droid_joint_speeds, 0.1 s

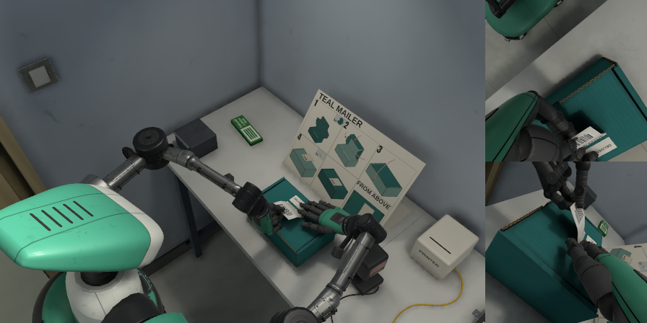R joints 83 23 -63 44 108 -80 -81, 637 -115 901, 7 13 -99, -7 99 13, 33, tips 55 104 74, 26 146 94, 5 158 96, -18 146 96, -39 122 87. L joints 100 21 -88 100 68 -86 -100, 553 -3 976, 88 0 -47, 47 3 88, 0, tips 15 -41 124, 23 -51 126, 6 -52 125, -10 -43 56, -22 -42 51. Torso joints 221. Base. Camera 59 -548 2030, 37 55 -75, 79 -61 -5

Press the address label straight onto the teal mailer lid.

[0.05, -0.04, 0.01, -0.08, 0.00, -0.04, -0.01, 0.82, 0.000, 0.000, 0.000, 0.001, -0.012, 0.014, -0.010, -0.003, 0.002, 0.000, 0.000, 0.000, 0.000, 0.000, 0.000, 0.00, -0.14, 0.17, -0.44, 0.51, -0.20, -0.35, 1.00, 0.000, 0.051, 0.010, 0.002, -0.041, 0.010, 0.001, -0.032, 0.010, 0.001, 0.013, 0.000, 0.000, 0.000, 0.000, 0.000, 0.000, 0.000, 0.00]
